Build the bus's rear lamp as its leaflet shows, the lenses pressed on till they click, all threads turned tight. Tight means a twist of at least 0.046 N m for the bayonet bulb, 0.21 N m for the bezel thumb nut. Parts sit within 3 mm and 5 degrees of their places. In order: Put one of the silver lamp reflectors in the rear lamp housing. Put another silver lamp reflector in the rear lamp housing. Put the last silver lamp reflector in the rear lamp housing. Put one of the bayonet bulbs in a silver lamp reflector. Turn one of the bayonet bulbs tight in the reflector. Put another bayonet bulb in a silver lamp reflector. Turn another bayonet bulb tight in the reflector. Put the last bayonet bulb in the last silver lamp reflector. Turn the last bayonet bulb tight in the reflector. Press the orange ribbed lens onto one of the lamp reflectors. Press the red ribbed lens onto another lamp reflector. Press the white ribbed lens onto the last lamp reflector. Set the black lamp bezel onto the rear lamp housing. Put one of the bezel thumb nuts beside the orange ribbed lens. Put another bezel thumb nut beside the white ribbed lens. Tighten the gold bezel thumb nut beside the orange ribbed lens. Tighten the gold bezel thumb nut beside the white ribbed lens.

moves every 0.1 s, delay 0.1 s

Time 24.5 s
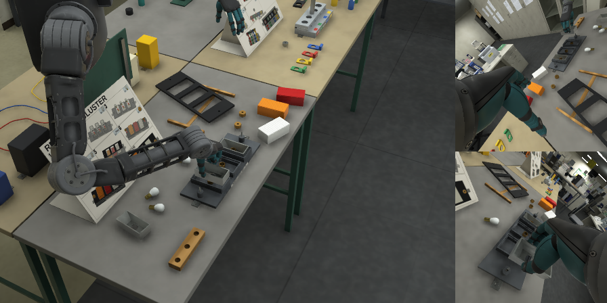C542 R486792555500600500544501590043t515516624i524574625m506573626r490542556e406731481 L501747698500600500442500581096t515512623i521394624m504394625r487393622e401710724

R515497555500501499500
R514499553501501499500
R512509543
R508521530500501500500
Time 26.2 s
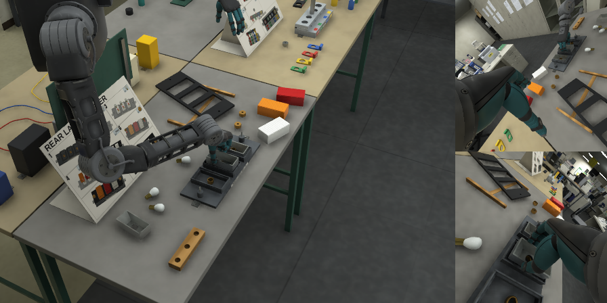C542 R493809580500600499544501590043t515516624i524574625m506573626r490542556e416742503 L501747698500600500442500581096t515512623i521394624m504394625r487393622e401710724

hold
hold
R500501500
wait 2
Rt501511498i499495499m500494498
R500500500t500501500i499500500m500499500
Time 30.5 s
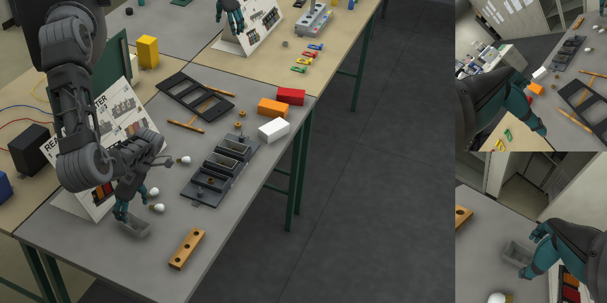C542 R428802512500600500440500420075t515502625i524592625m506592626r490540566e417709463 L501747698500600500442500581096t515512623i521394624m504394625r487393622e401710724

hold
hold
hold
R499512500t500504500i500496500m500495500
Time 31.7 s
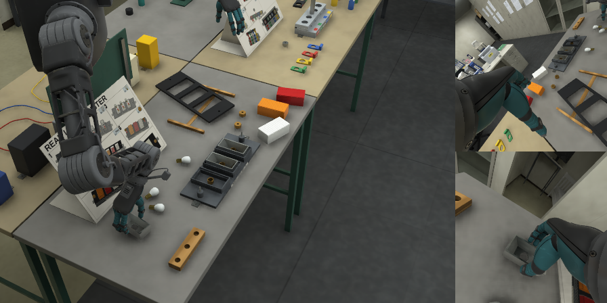C542 R426814512500600500441500420053t515511625i524580625m506579625r490540566e417714467 L501747698500600500442500581096t515512623i521394624m504394625r487393622e401710724

Rt500504500i500495500m500495500
Rt500504500i500495500m500495500
Rt500504500i500495500m500495500
Rt500499500i500495500m501500500
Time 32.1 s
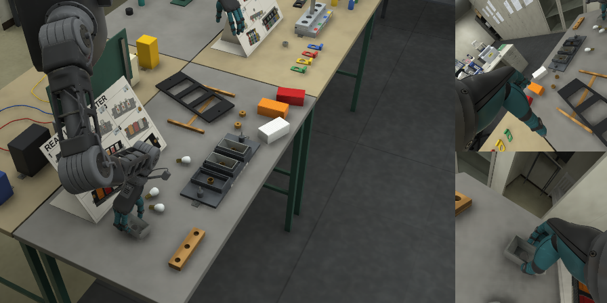C542 R426814512500600500441500420046t515514625i524575626m506574626r490540566e417714467 L501747698500600500442500581096t515512623i521394624m504394625r487393622e401710724

Rt500504499i500498499m500498499
Rt500513498i500496499m500495498r500500498
Rt501521496i499493498m500491497r500500497
Rt502522496i499491498m500491497
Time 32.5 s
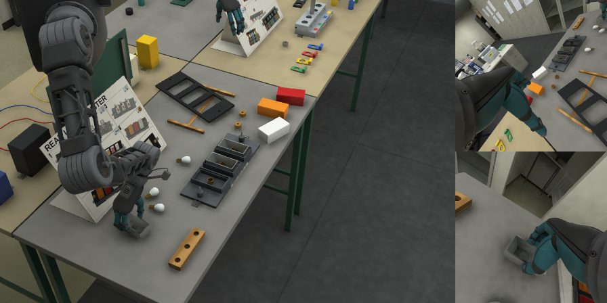C542 R426814512500600500441500420044t515515624i524574625m506574625r490541564e417714467 L501747698500600500442500581096t515512623i521394624m504394625r487393622e401710724

R500498500i499489498m500489497r500500497
R500487500r500500497
R501475500500502500500
R505468503500511500500r500501497
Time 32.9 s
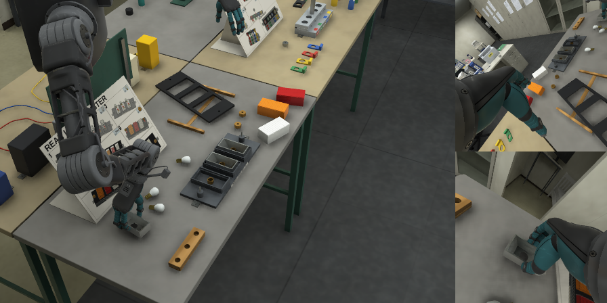C542 R426809512500600500440500420043t515515624i524573625m507573625r490541560e417712465 L501747698500600500442500581096t515512623i521394624m504394625r487393622e401710724

R510469507500521500500
R517477513500527500500
R523486517500529501500r500501498
R526493521500530501500
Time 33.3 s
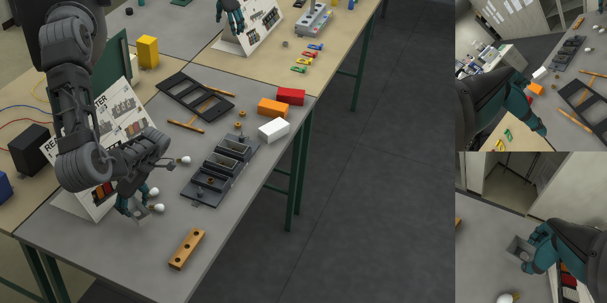C542 R432799516500600500417500445043t515515624i524573625m507573625r490542558e419709464 L501747698500600500442500581096t515512623i521394624m504394625r487393622e401710724

R526495520500531500500
R524496519500531500500r500501498
R523496517500530500500
R522497517500530500500
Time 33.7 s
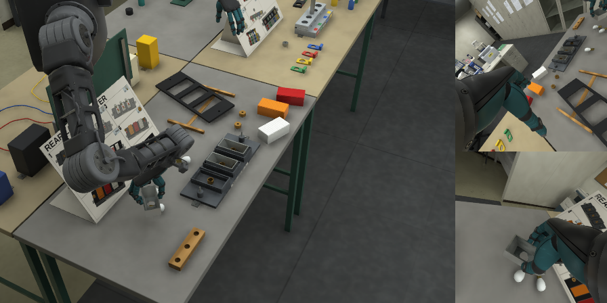C542 R442797524500600500401500485043t515515624i524573625m507573625r490543556e422712467 L501747698500600500442500581096t515512623i521394624m504394625r487393622e401710724

R521497516500530500500
R521497516500530500500
R521496516500530500500
R521496516500530499500
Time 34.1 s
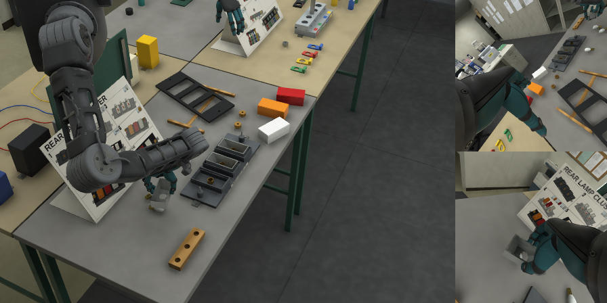C542 R451796531499600499404500528043t515515624i524573625m507573625r490543555e422714468 L501747698500600500442500581096t515512623i521394624m504394625r487393622e401710724

R520497516500530499500
R520497516501530500500
R520497516501530500500
R521497515500530500500
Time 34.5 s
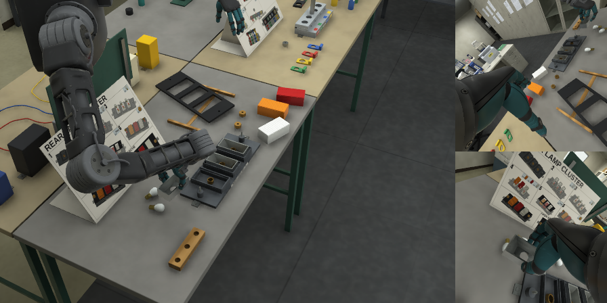C542 R459795538500600500424500566043t515515624i524573625m507573625r490543555e421715468 L501747698500600500442500581096t515512623i521394624m504394625r487393622e401710724

R521496516500530500500
R521496516500530499500
R521497516500530499500
R521497516500530499500
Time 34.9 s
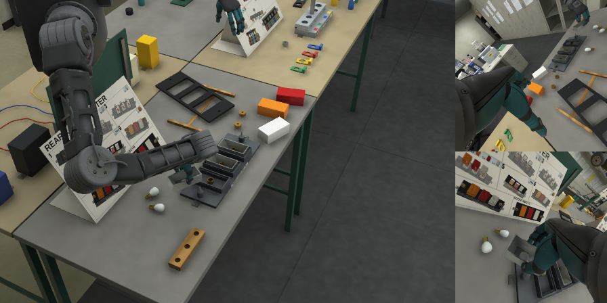C542 R468793544500600500459500591043t515515624i524573625m507573625r490543555e419716468 L501747698500600500442500581096t515512623i521394624m504394625r487393622e401710724

R522496518500531500500
R523496518500531500500
R524496519500530500500
R526498520500530499500
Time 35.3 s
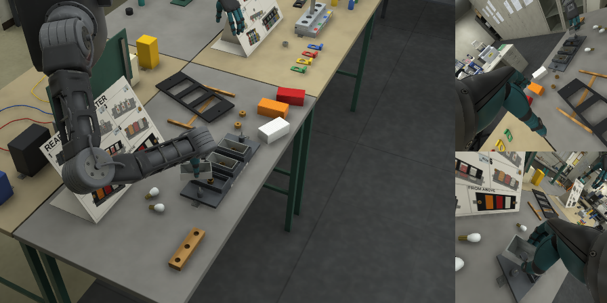C542 R477792552499600500501500600043t515515624i524573625m507573625r490543555e417719470 L501747698500600500442500581096t515512623i521394624m504394625r487393622e401710724

R527500520500530499500
R521510517500528500500
R514519512500524500500
R506524506500516500500
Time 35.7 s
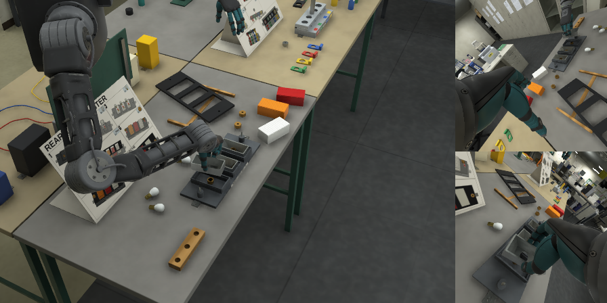C542 R486795559499600500539500592043t515515624i524573625m507573625r490543555e416726476 L501747698500600500442500581096t515512623i521394624m504394625r487393622e401710724

R502521502500508499500
R500514499
R500506500
R500502500
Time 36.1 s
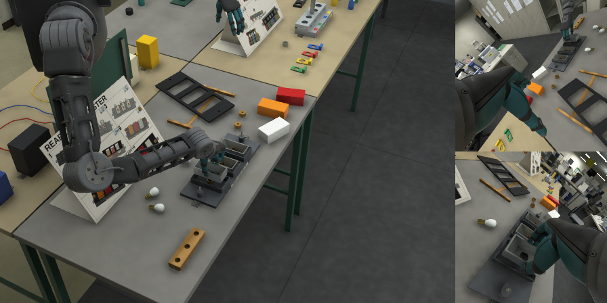C542 R487801559500600500545500589043t515515624i524573625m507573625r490543555e414728479 L501747698500600500442500581096t515512623i521394624m504394625r487393622e401710724

hold
hold
hold
R500508501499501500500
R499517501
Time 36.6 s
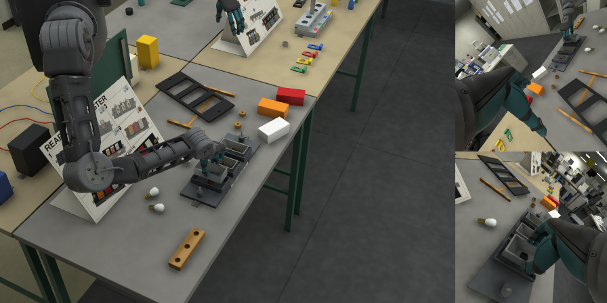C542 R487802559500600500545500589043t515515624i524573625m507573625r490543555e414729480 L501747698500600500442500581096t515512623i521394624m504394625r487393622e401710724

R499521501
R499518500
R500511500
hold
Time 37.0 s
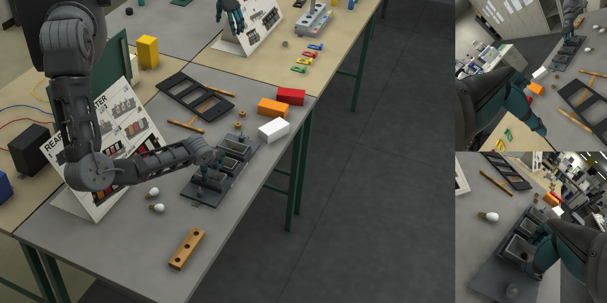C542 R487810559500600499546501589043t515515624i524573625m507573625r490543555e413731482 L501747698500600500442500581096t515512623i521394624m504394625r487393622e401710724

R500501500
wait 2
R500500499t501511499i499495499m500495499
Rt500499500i500499500m500499500
R500499500t500498500i500502500m500502500
R500497500t500496500i500504500m500504500
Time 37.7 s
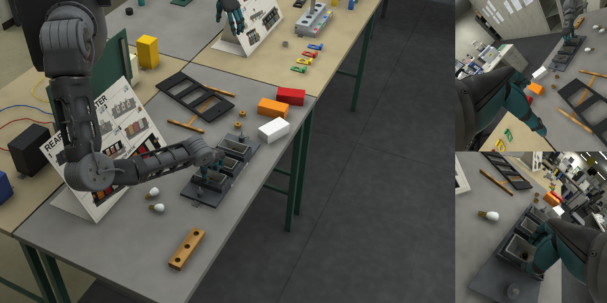C542 R487810559500600499546500589045t515513624i524574625m507573625r490543555e413731482 L501747698500600500442500581096t515512623i521394624m504394625r487393622e401710724

R500488500t500493500i500511500m500511500r500499503
R500477500500500501500r500499505
R500468502502497504500t500498500i500506500r500499506
R498468505504493509500t500501500r500499505
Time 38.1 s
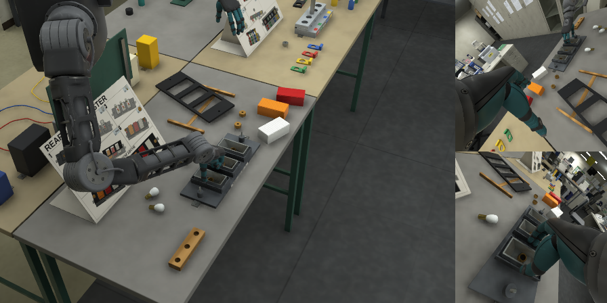C542 R486803559499600500545501589062t515507624i524584625m507584625r490542559e414729480 L501747698500600500442500581096t515512623i521394624m504394625r487393622e401710724

R492483516507489515500r500499505
R485501528508486519500r500499504
R480513536508485522500t500501500r500499503
R481515535507484523500
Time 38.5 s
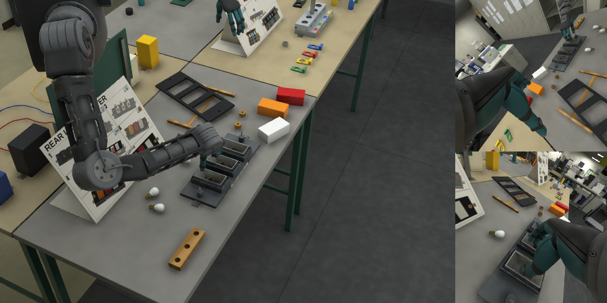C542 R481799567477597507530501595061t515509624i524584625m507585625r490541565e423732486 L501747698500600500442500581096t515512623i521394624m504394625r487393622e401710724

R482516534505484522500 L500500500
R482516533504486520500
R483514530502489516500
R487511522501492511500
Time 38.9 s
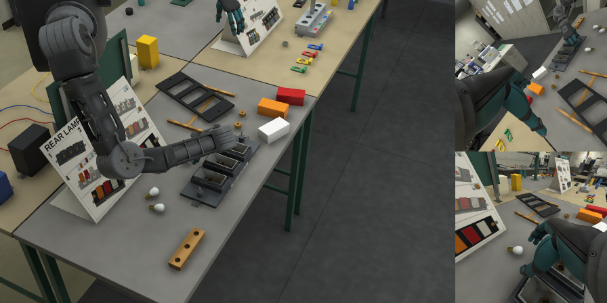C542 R472805581448585505510500600060t515509624i524584625m507585625r490540566e433737503 L501747698500600500442500581096t515512623i521394624m504394625r487393622e401710724

R493506512500496506500
R497503505
R499501501500500501500
hold
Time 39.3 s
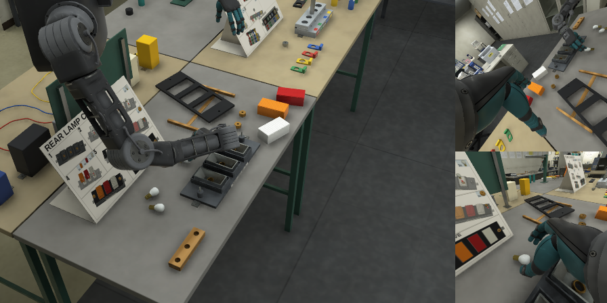C542 R469807586441581502504500600060t515509624i524584625m507585625r490540566e435737508 L501747698500600500442500581096t515512623i521394624m504394625r487393622e401710724

hold
R497511502i500499500
R494522504500501500500t500506500i499497500m499497500
R490526504t500504500i500497500m499496500
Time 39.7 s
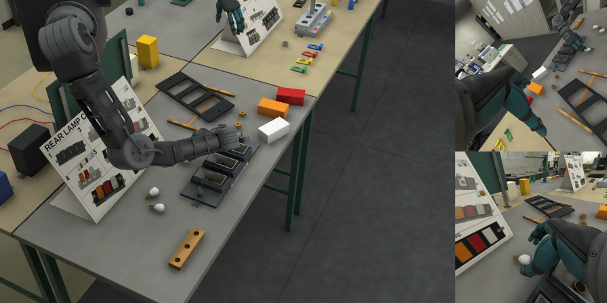C542 R469810586441581502504500600060t515509624i524584625m507585625r490540566e435738510 L501747698500600500442500581096t515512623i521394624m504394625r487393622e401710724

R490522502t500508500i500496500r500500499
R494514501t499500500i500499500m500499500r500500501
hold
R500501500r500500501
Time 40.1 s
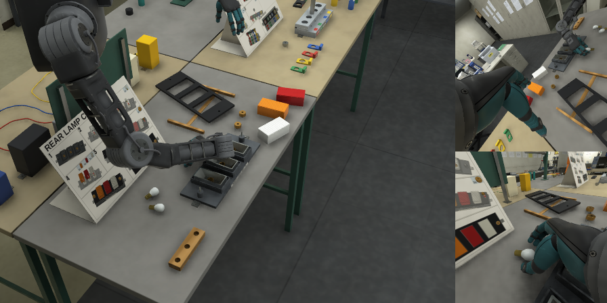C542 R465817587441581503505500600051t515515624i524580625m506581625r490540566e434739513 L500747698500600500442500581096t515512623i521394624m504394625r487393622e401710724

Rt500499500
hold
hold
Rt500505500i500495500m500495500
hold
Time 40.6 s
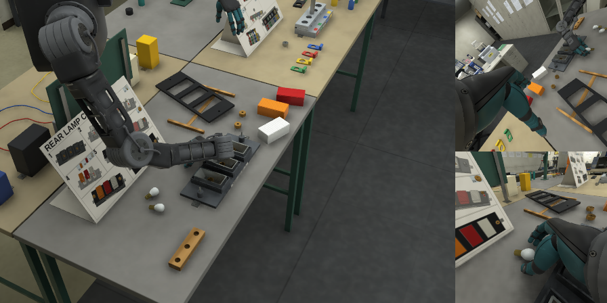C542 R465817587441581503505500600053t515513624i524581625m506581625r490540566e434739512 L501747698500600500442500581096t515512623i521394624m504394625r487393622e401710724

Rt500505500i500495500
Rt500504500i500495500m500495500
Rt500504500i500495500m500495500
Rt500504500i500495500m500495500
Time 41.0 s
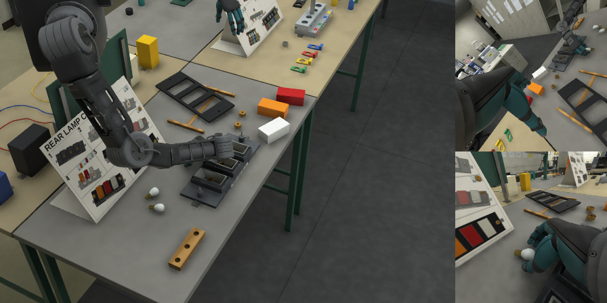C542 R465817587441581503505500600041t515519624i524574625m506575625r490540566e433739512 L501747698500600500442500581096t515512623i521394624m504394625r487393622e401710724

Rt500504500i500496500m500495500
Rt500504500i500496500m500495500
Rt500504500i500496500m500495500
Rt500504500i500496500m500495500
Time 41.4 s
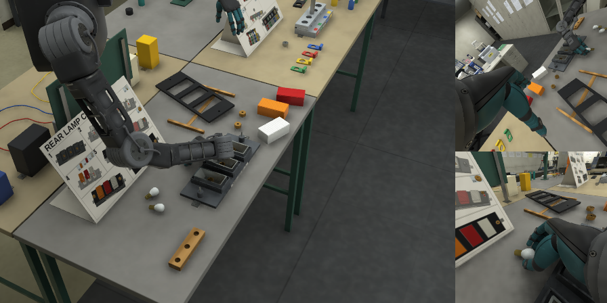C542 R465817587441581503505500600030t515524624i523568625m507570625r490540566e433739512 L501747698500600500442500581096t515512623i521394624m504394625r487393622e401710724

Rt500504500i500495500m500495500
Rt500504500i500495500m500495500
Rt500505500i500495500m500495500
Rt500502500i500499500m500499500
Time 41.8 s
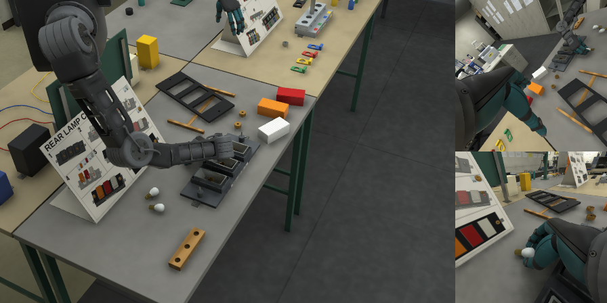C542 R465817587441581503505500600023t515527625i524563626m507565625r490540566e434739512 L501747698500600500442500581096t515512623i521394624m504394625r487393622e401710724

Rt500507498i500498499m499498499r500500499
Rt501513496i499496498m499496498r500500497
R500500500t501515495i499494497m499494497
Ri499493498r500500497
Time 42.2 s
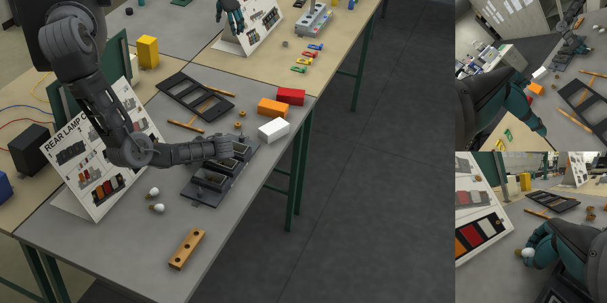C542 R465817587441581503505500600020t515529624i524563625m506565625r490540565e433739512 L501747698500600500442500581096t515512623i521394624m504394625r487393622e401710724

R500493500t501511497r500500497
R500480500500500499500t501509498i499494499m500495499
R501470498500497494500r500500497
R501465496500492486500r500500497
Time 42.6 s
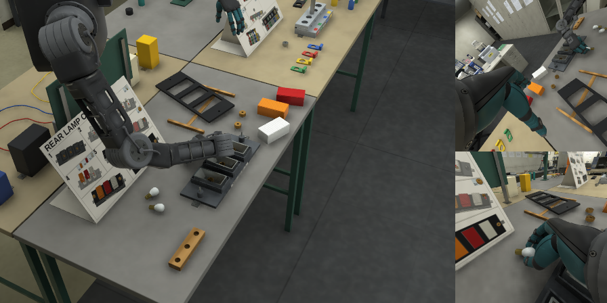C542 R465812587442582503505500600020t515528624i524563625m506564625r490540561e433738508 L501747698500600500442500581096t515512623i521394624m504394625r487393622e401710724

R503467492501487479500
R506473486502484476500t501512497m500495498r500501497
R510481480503484475500t500510498i499495499
R511485478504484475500
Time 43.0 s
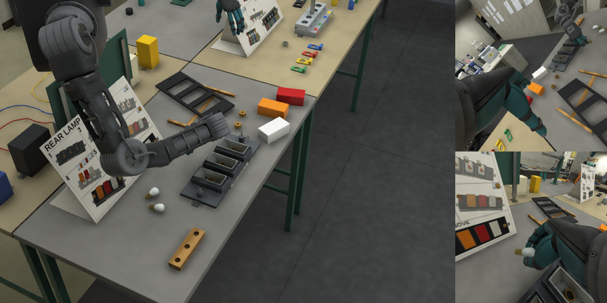C542 R468801583469595496486500599020t515528624i524563625m506564625r490541558e432734496 L501747698500600500442500581096t515512623i521394624m504394625r487393622e401710724

R510487478506484475500r500501499
R510488479508484475500
R511489478509484476500
R511489478510484477500
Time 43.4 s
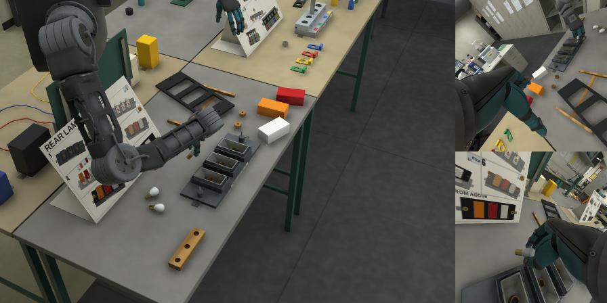C542 R474795574505600502464500593020t515528624i523563626m506564625r490542556e427728484 L501747698500600500442500581096t515512623i521394624m504394625r487393622e401710724

R511489477512484477500
R511489476513484477500
R512491474514484478500
R514493473515484479500
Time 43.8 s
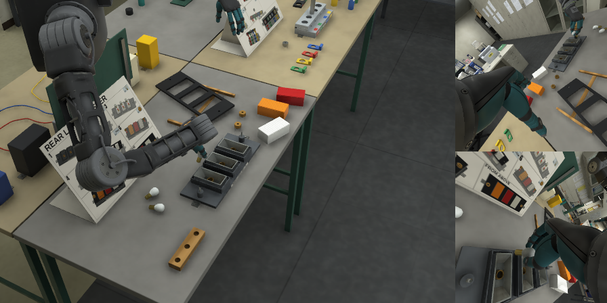C542 R480790565533591523444500583020t515528624i523563626m506564625r490542556e421721473 L501747698500600500442500581096t515512623i521394624m504394625r487393622e401710724

R513502477515485481500t501511497r500501499
R508516485514487484500
R503525494511491489500
R501525499
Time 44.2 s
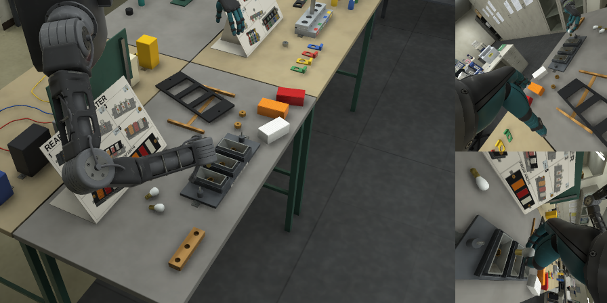C542 R485793558547575548429500570020t515528624i523563626m506564625r490543555e416721472 L501747698500600500442500581096t515512623i521394624m504394625r487393622e401710724

R500518500501498498500
R500510500
hold
hold
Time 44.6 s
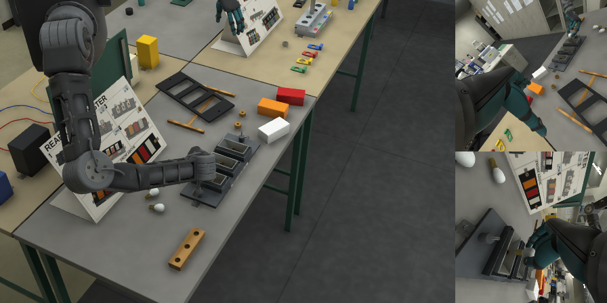C542 R485799558547572551427500568020t515528624i523563626m506564625r490543555e416724474 L501747698500600500442500581096t515512623i521394624m504394625r487393622e401710724

hold
hold
R501508500498500502500
R501516500497500503500
R501519501
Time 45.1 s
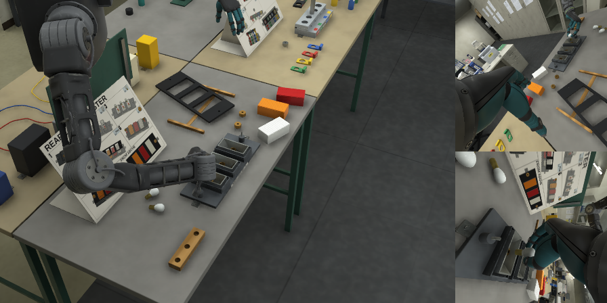C542 R485801558546573550427500568020t515528624i523563626m506564625r490543555e417725476 L501747698500600500442500581096t515512623i521394624m504394625r487393622e401710724

R500517500499500501500
R500515500
R500512500499501500500
R500507501500506500500
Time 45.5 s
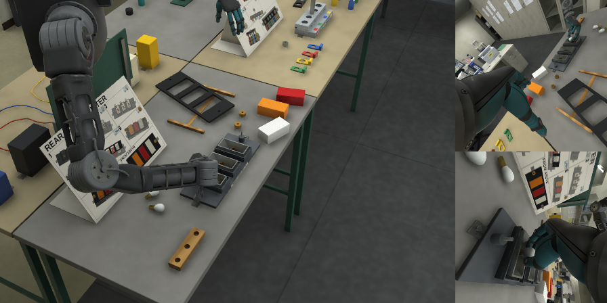C542 R485808558545575549427500568020t515528624i523563626m506564625r490543555e418727479 L501747698500600500442500581096t515512623i521394624m504394625r487393622e401710724

R499503501500512500500
R499502502500515500500t501512497i499494498e483501497
R499501502500514500500t502513497i499493498m500494498
R499500502500509500500t503514497
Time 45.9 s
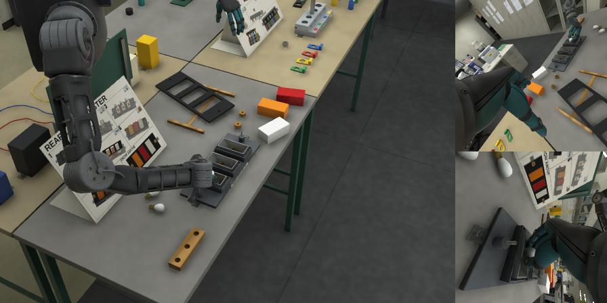C542 R485809558552575541438500579020t514528624i523562625m506564625r490543555e412727478 L501747698500600500442500581096t515512623i521394624m504394625r487393622e401710724

Rt503514496
hold
hold
Rt501507499i499497499m500497499
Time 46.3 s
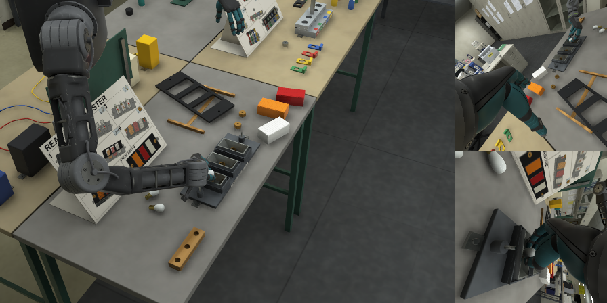C542 R485809558555575538442500582020t514528624i523562625m506564625r490543555e411727477 L501747698500600500442500581096t515512623i521394624m504394625r487393622e401710724

R500500501t500500501i500499500m500499500
Rt500498500i500502500m500502500
R500497500t500496500i500504500m500505500
R501489500t501491499i500513500m500511500r500499503
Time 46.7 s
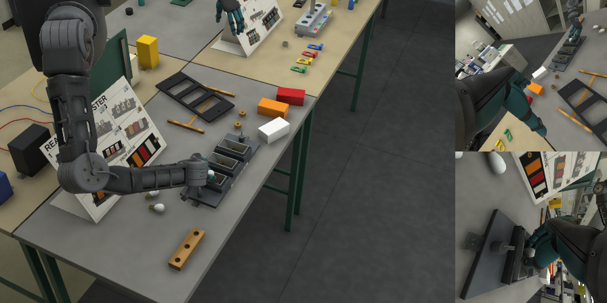C542 R485809558554575538442500582023t514526625i524563625m506565625r490543555e411727477 L501747698500600500442500581096t515512623i521394624m504394625r487393622e401710724

R501481500499499501500t501484499i500517500m500515500r500498506
R502482500496494505500t501489500r500497507
R502488501493489509500t500495500m500506500r500498506
R504493501490484512500r500499505
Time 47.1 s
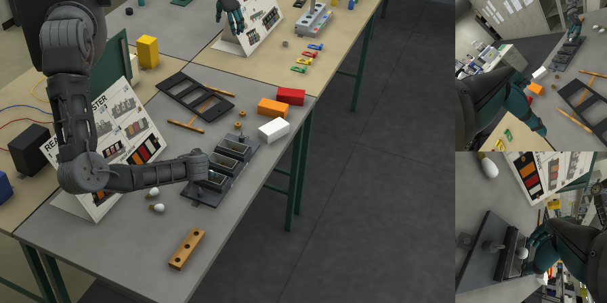C542 R485803558549578538438500579053t515512624i523580626m506580625r490540562e416724475 L500747698500600500442500581096t515512623i521394624m504394625r487393622e401710724

R504496501487482514500t500501500r500500503
R504497501485481514500
R504497502484481513500
R504497502483481512500
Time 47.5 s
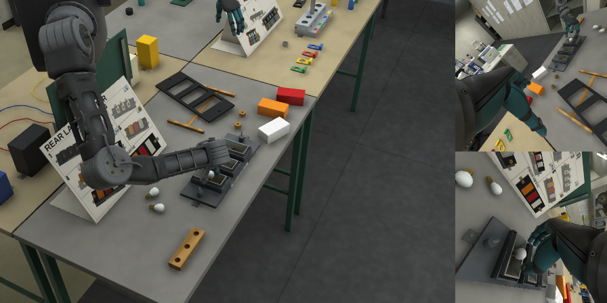C542 R485801558525592532421500561052t515513624i523581625m506580625r490540565e432724482 L501747698500600500442500581096t515512623i521394624m504394625r487393622e401710724

R504497502483481511500
R503498502483481509500
R502498503483482508500
R502498502486486505500
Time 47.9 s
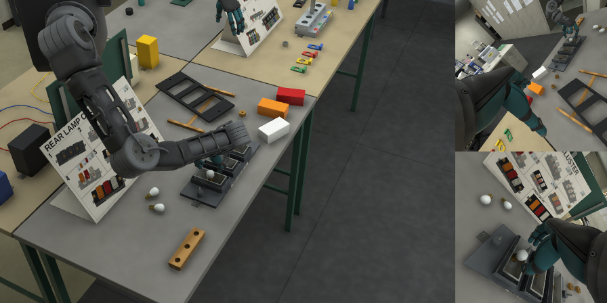C542 R486801558506599513407500538052t515513624i523581625m506580625r490540565e446724494 L501747698500600500442500581096t515512623i521394624m504394625r487393622e401710724

R502498502490490503500r500500501
R501499500494494502500
hold
hold
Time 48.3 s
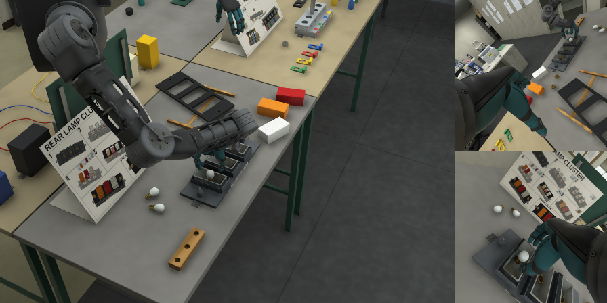C542 R487800558500600501403500526052t515513624i523581625m506580625r490540566e451723499 L501747698500600500442500581096t515512623i521394624m504394625r487393622e401710724

hold
hold
hold
R498508501t500505500i500495500m500495500
R497515502
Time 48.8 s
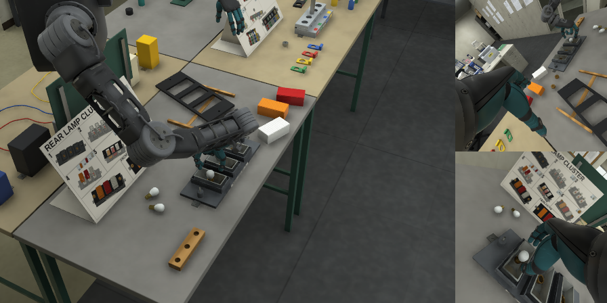C542 R487800559500600501403500526052t515513624i523581625m506580625r490540566e451723499 L501747698500600500442500581096t515512623i521394624m504394625r487393622e401710724

R497519502t500505500i500495500m500495500
R499517501t500504500i500495500m500495500
R500511500499500500500t500504500i500495500m500495500
Rt500504500i500495500m500495500
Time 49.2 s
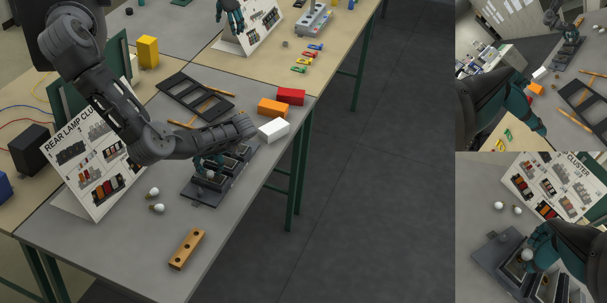C542 R486807559500600500403500526040t515519624i523574625m506573625r490540566e451725502 L501747698500600500442500581096t515512623i521394624m504394625r487393622e401710724

Rt500504500i500495500m500495500
Rt500504500i500495500m500495500
Rt500504500i500495500m500495500
Rt500504500i500495500m500495500
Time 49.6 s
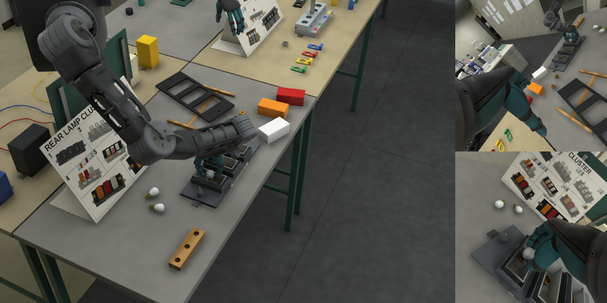C542 R486807559500600500403500526029t515524624i523568626m506567625r490540566e451725502 L501747698500600500442500581096t515512623i521394624m504394625r487393622e401710724

Rt500504500i500495500m500495500
Rt500505500i500495500m500495500
Rt500499500i500494500m500495500
R500500500500502500500t500504499i500498499m500499499r500500499
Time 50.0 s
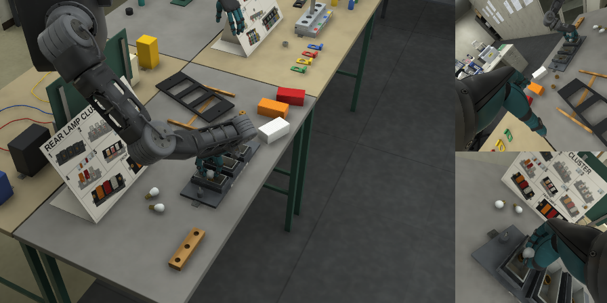C542 R486807559500600500403500526022t515526625i524563626m506562626r490540566e451725502 L501747698500600500442500581096t515512623i521394624m504394625r487393622e401710724

R500501500500510500500t501512497i499496498m500496498r500500497
R501501500500521500500t501519495i499494497m499494497
R500501500500534500500t501519495i499492498m499493497r500500497
R499501500500543500500i499491497m499492496r500500497
